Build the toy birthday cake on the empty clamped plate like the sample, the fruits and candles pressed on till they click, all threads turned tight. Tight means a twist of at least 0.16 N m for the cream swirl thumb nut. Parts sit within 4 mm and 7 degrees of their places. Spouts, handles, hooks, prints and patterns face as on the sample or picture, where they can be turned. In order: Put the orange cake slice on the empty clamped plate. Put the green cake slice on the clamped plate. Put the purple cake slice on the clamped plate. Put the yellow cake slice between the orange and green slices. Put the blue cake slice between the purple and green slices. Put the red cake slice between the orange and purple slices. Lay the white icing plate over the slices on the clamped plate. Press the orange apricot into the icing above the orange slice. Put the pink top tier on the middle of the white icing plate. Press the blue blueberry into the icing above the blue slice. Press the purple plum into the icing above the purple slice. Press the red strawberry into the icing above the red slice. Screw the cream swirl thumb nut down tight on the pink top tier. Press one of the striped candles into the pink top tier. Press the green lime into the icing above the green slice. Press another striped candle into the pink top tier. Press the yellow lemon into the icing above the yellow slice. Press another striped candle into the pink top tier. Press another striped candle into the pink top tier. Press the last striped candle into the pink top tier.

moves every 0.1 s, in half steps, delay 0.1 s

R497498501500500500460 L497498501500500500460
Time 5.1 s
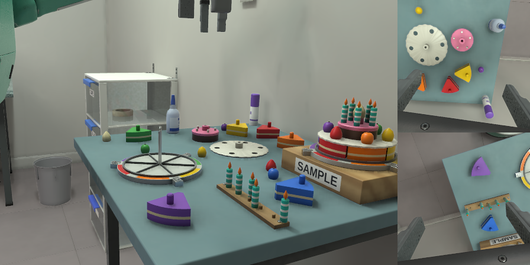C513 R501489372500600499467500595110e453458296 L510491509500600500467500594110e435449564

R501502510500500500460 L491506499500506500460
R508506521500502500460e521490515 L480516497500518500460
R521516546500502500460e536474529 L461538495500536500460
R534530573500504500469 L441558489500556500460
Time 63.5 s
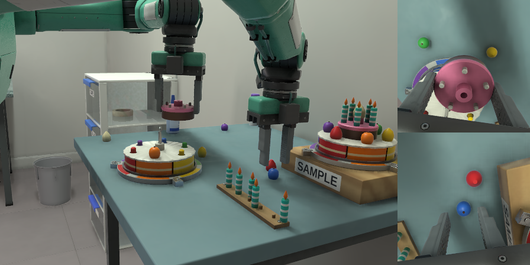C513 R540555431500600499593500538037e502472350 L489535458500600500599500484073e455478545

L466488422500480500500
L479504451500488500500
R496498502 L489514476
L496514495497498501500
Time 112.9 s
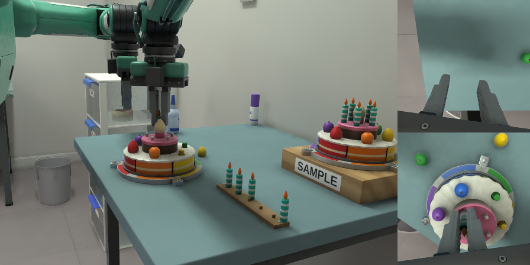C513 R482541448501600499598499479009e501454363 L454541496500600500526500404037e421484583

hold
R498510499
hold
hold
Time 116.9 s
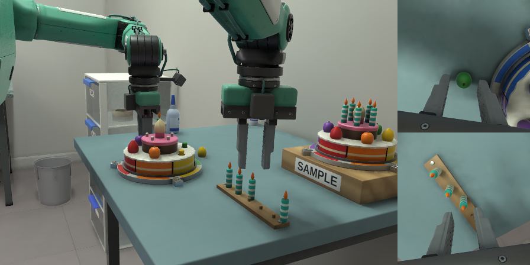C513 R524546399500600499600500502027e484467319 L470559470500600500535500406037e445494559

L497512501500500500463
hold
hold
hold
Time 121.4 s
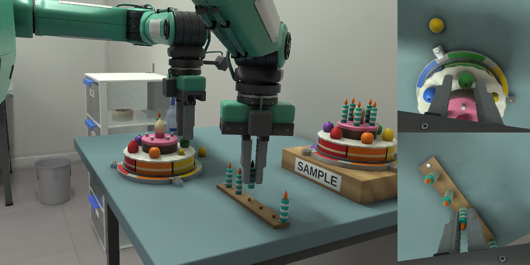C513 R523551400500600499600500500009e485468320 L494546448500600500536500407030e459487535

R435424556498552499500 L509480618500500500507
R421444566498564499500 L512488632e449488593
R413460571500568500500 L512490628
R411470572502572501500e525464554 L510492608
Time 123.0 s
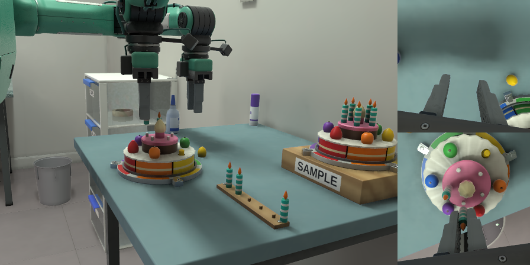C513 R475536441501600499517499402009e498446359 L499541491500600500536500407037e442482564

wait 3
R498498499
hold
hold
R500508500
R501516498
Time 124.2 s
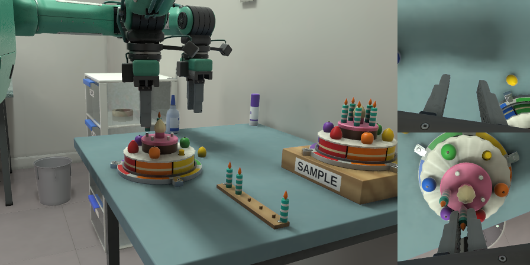C513 R475540441501600499517499402009e499448359 L499541491500600500536500407037e442482564

R497506501500512500500
R494504501500516500500
R496506500500518500500
R499508497500518500500e500500500
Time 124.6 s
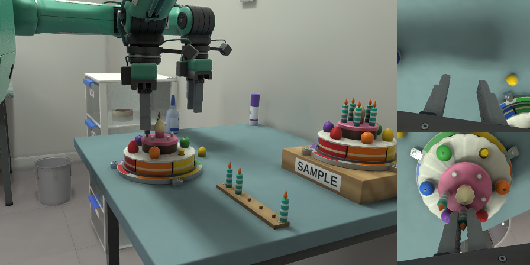C513 R475541441501600499508499400009e499449360 L499541491500600500536500407037e442482564

R499510497500516500500e501502503
R500514500500512500500e504506505
R500512500
R500510500500502500500
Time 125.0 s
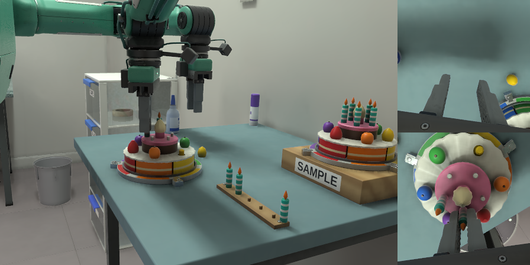C513 R475542441501600499498499400009e499449361 L499541491500600500536500407037e442482564

hold
hold
R498504499
R498500499500500500511
hold
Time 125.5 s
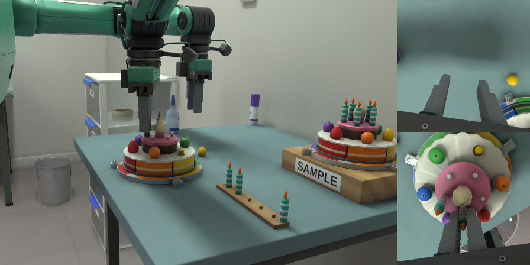C513 R475542441501600499497499400010e499449361 L499541491500600500536500407037e442482564

R498498499
hold
R497494501
R497482501
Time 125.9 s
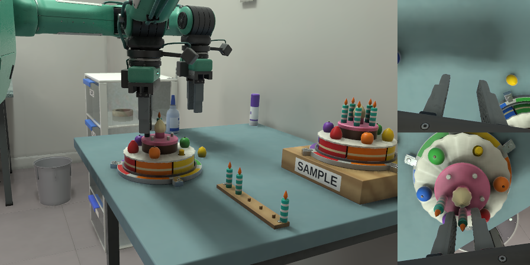C513 R475542441501600499497499400020e499449361 L499541491500600500536500407037e442482564

R500466500
R502446497
R508436491
R530448467500496500500
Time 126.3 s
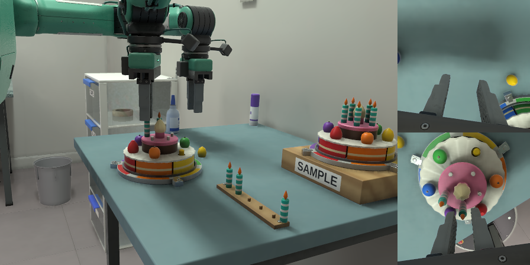C513 R476534441501600499497499400020e497446358 L499541491500600500536500407037e442482564

R555472442500492500500e474506418 L499500497
R575494422500490500500 L503506480500502500500
R587506413500488500500 L507514459
R590516408498488499500 L514528424500504500500
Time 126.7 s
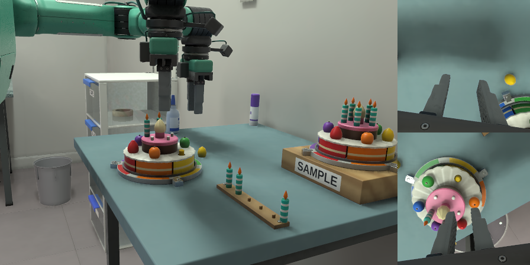C513 R488529428500600500503500400020e492446342 L499542488500600500535500406037e443483564

R589520410498488499507e466540418 L520540399
R587524410498488499500e466536429 L516546399500504500500
R586524412498488499500e469536440 L512542420
R587526413499488497500e471536449 L505532454
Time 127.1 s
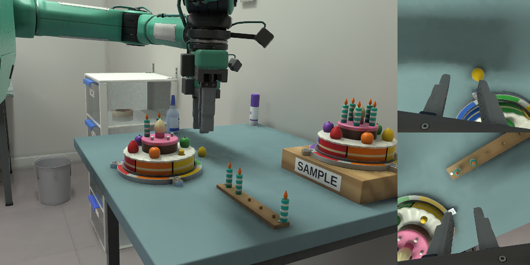C513 R507534409500600499512499401027e484455324 L503550469500600500533500406037e452487550

R586526415499488497500e477532462 L502524482
R585526416498488499500e481534467
R580528420498488499500e486544473
R568526432500490500500 L497498501
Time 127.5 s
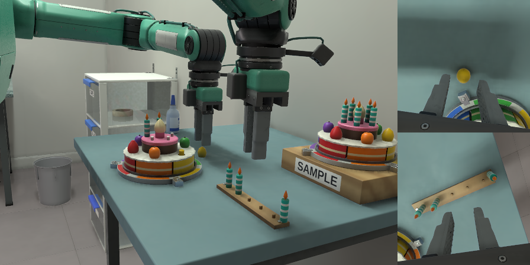C513 R525540390500600499521499402027e478463314 L504555465500600500533500406037e455491544

R551524449501492498500
R529518473499496497500
R508516491
R499508502
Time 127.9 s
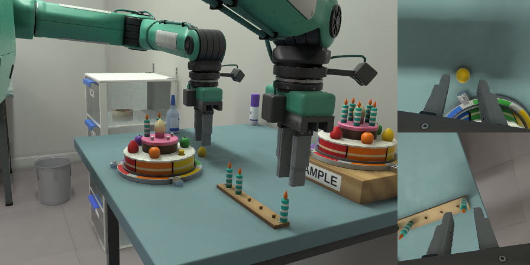C513 R535545381500600499525499403027e476468311 L504555465500600500533500406037e455491544

hold
hold
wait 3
R496496502
hold
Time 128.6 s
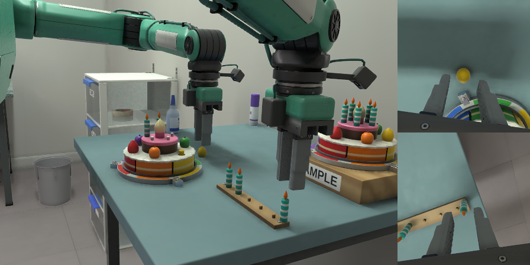C513 R535546381500600499525499403027e477469311 L504555465500600500533500406037e455491544

hold
hold
L498512503
L498526503
L497532501
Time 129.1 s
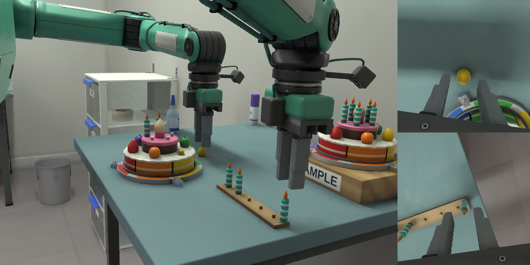C513 R534546381500600499525499403027e477469311 L504557465500600500533500406037e455491544

L498528499
L497520501
L497512501500502500463
hold
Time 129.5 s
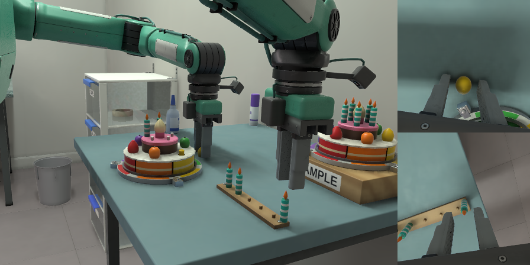C513 R534546381500600499525499403027e477469311 L504562465500600500533500406037e455495544

hold
hold
L499496502
L497482501
L497460498498502499500
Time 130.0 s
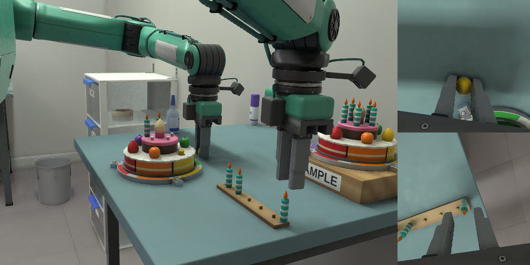C513 R534546381500600499525499403027e477469311 L504562465500600500532500405020e455495543

L491432485498512499500e508464491
L486412465500524500500e514450481
Re504500505 L478418437501542498500
L470438413500558500500
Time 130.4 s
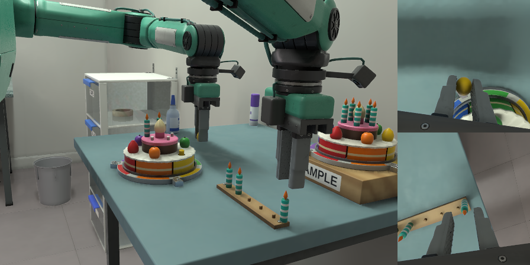C513 R534546381500600499525499403027e477468311 L503550462500600499524499403020e456488542

L465458398500570500500
L461484396500572500500
L469500410500562500500
L477512434500546500500
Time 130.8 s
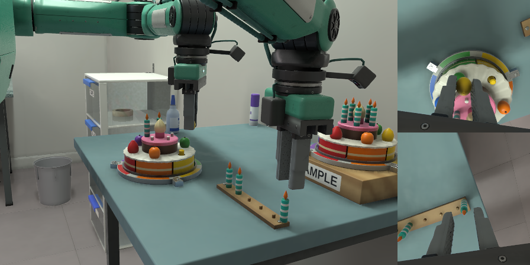C513 R534546381500600499525499403027e477468311 L496541441500600500477500403020e462483528

L486518465498526499500
L491518488498510499500
hold
hold
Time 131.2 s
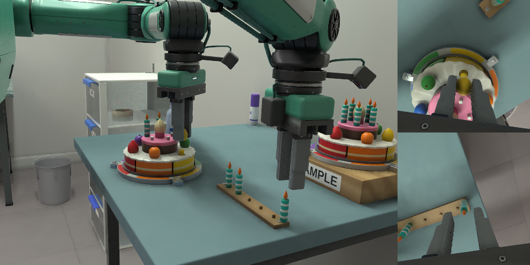C513 R534546381500600499525499403027e477468311 L493544432500600500456500410020e464485521

L499498502
hold
R499500502 L499500502
R498510503 L498508503
R496522502 L496514502
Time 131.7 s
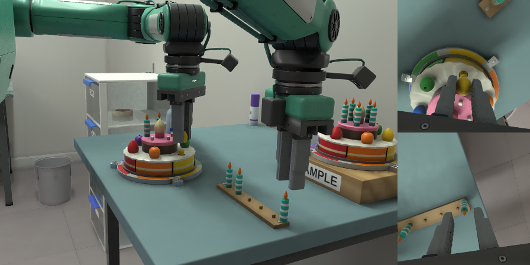C513 R535546381500600499525499403027e477468311 L493545432500600499456500410020e464486521

R497532501 L497518501
R498536499 L497518501
R497534501 L497518501
R497528501 L499514502
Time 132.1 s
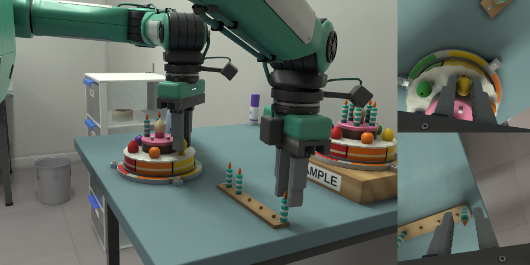C513 R534554381500600499525499403027e478470312 L493549432500600500456500410020e463488521

R497518501 L499512502
R497508501 L497510501
L497510501
R499498502 L497512501
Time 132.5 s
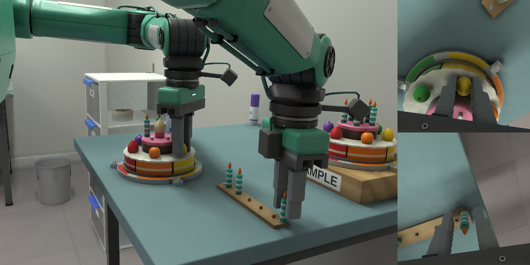C513 R534557381500600499525499403027e479472312 L493551432500600499456500410020e463489521

L497514501
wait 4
R500500500
hold
hold
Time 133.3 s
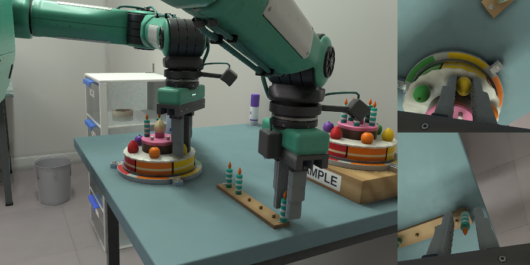C513 R534557381500600499525499403027e479472313 L493552432501600499456500410020e463490520

hold
L499506502
R499498502500500500473 L498502503500500500510
L496500502
R497496501
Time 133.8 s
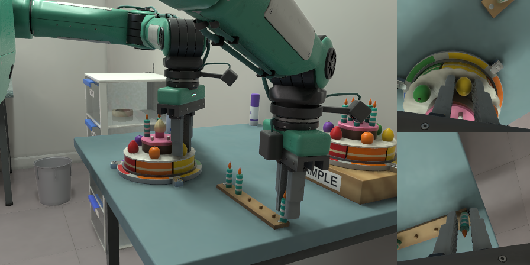C513 R535558381500600499525499403010e479472313 L493552432500600500456500410030e463490521

L497496501
L497494501
L499482502
R499496502 L497464505e501480503
